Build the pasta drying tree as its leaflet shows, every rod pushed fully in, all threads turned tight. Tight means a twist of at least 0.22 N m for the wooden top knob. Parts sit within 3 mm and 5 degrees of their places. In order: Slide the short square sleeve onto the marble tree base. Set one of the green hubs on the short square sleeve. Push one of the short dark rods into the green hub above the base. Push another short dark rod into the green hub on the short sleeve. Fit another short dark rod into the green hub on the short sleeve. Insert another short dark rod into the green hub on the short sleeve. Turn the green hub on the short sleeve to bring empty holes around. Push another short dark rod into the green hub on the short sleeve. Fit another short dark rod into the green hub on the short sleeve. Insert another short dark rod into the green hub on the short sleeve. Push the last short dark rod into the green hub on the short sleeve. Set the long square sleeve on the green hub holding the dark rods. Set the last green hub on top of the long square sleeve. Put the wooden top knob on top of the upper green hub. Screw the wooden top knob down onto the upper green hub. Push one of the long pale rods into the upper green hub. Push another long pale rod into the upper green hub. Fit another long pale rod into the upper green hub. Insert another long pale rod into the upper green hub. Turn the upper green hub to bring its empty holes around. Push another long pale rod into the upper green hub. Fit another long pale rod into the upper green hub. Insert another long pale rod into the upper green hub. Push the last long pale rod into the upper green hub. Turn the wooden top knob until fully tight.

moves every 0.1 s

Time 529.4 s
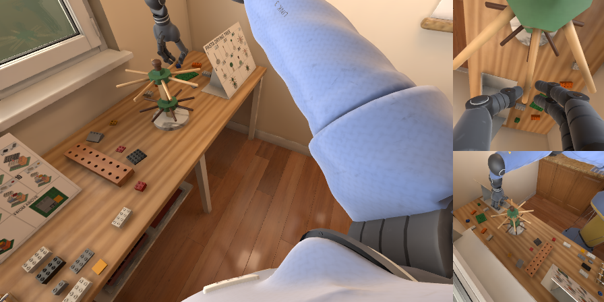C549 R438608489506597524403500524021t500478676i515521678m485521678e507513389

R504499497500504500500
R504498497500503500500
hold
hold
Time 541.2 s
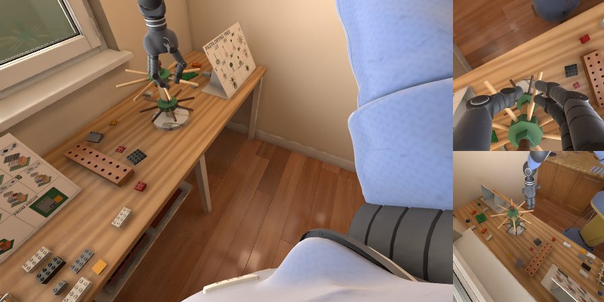C549 R444596423500600500415500448021t500478677i515520678m485521678e543483384

R489504488500512501500e494508504
R494507493500507501500
R497506496500504500500
R499504497
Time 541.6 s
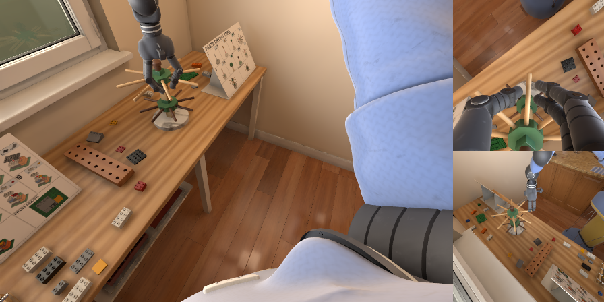C549 R441599420500600500409500459021t500478677i515520678m485521678e541485385

R499501498
hold
hold
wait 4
R500504498
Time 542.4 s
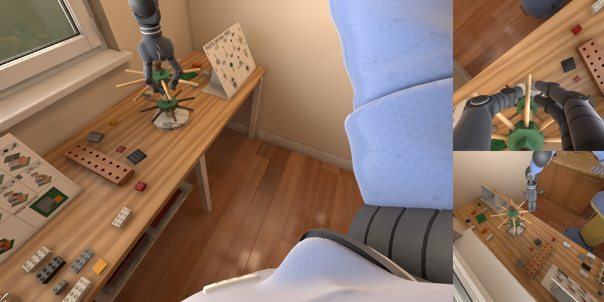C549 R441600420500600500408500460021t500478677i515520678m485521678e541485385

R500509499
R500512499500499500500
R499511499
R500510499
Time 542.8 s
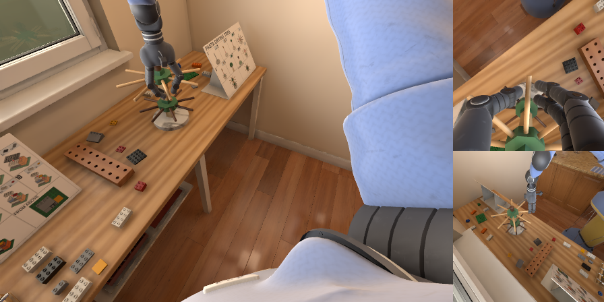C549 R441605420500600500409500459021t500478677i515520678m485521678e541488387

R500507499
R501503499500499500500
R503500500500497500500
R503499500
